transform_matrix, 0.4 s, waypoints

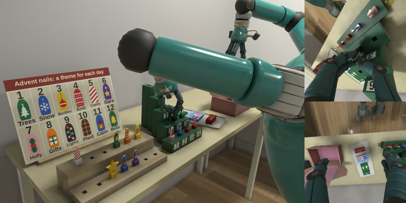R 393 -197 296, 0 0 -100, 0 100 0, 126, tips 0 -75 146, 12 74 147, -12 74 147. L 479 105 124, -9 -42 -90, 68 63 -36, 0, tips 0 6 145, 12 -7 147, -12 -5 145. Base. Camera -59 794 449, 66 -68 -32, -71 -70 4
right matrix: -1.000 0.000 0.000 0.393 0.000 1.000 0.000 -0.197 0.000 0.000 -1.000 0.296; gripper: 0.126; thumb: 0.000 -0.075 0.146; index: 0.012 0.074 0.147; middle: -0.012 0.074 0.147
left matrix: -0.726 0.682 -0.087 0.479 0.647 0.634 -0.424 0.105 -0.234 -0.364 -0.902 0.124; gripper: 0.000; thumb: 0.000 0.006 0.145; index: 0.012 -0.007 0.147; middle: -0.012 -0.005 0.145
base: 0.000 0.000 0.000

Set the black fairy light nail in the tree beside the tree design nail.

left matrix: -0.725 0.683 -0.086 0.479 0.647 0.634 -0.424 0.105 -0.235 -0.364 -0.901 0.122; thumb: 0.000 0.005 0.145; index: 0.012 -0.005 0.147; middle: -0.012 -0.004 0.144
